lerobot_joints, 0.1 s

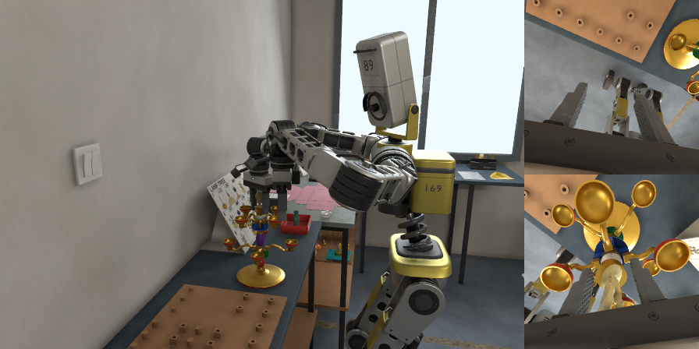R joints 100 2 -96 72 -78 88 -165, 459 54 251, -1 0 -100, 82 -57 0, 48. L joints 122 73 -99 123 110 -103 61, 330 295 332, 0 0 -100, 17 -99 0, 62. Torso joints 419. Base. Camera 126 1268 674, 25 -94 -24, -97 -25 -1
{"right_j1.pos": 100.3, "right_j2.pos": 1.6, "right_j3.pos": -95.6, "right_j4.pos": 72.5, "right_j5.pos": -78.3, "right_j6.pos": 88.2, "right_j7.pos": -164.9, "right_grip.pos": 44, "left_j1.pos": 122.2, "left_j2.pos": 72.9, "left_j3.pos": -98.7, "left_j4.pos": 122.7, "left_j5.pos": 110.2, "left_j6.pos": -103.5, "left_j7.pos": 61.3, "left_grip.pos": 56, "t1.pos": 419.3, "forward.pos": 0.0, "left.pos": 0.0, "turn_left.pos": 0.0}

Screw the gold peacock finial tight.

{"right_j1.pos": 100.3, "right_j2.pos": 1.6, "right_j3.pos": -95.6, "right_j4.pos": 72.4, "right_j5.pos": -78.3, "right_j6.pos": 88.2, "right_j7.pos": -164.8, "right_grip.pos": 44, "left_j1.pos": 122.2, "left_j2.pos": 72.9, "left_j3.pos": -98.7, "left_j4.pos": 122.7, "left_j5.pos": 110.2, "left_j6.pos": -103.5, "left_j7.pos": 61.3, "left_grip.pos": 56, "t1.pos": 419.3, "forward.pos": -0.2, "left.pos": 0.0, "turn_left.pos": 0.0}
